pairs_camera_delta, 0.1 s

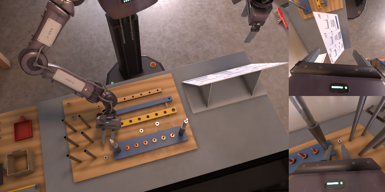R -172 219 1149, -5 97 23, -100 -7 7, 28. L 381 -260 900, 3 38 92, 6 -92 38, 110. Base. Camera 1216, -3 -39 -92

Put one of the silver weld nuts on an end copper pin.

R: position x=-14 y=+46 z=-12 rotation rx=-6.7 ry=-0.3 rz=+0.8 | L: position x=+0 y=+0 z=+0 | base forward=+0 left=+0 turn_left=+0.0
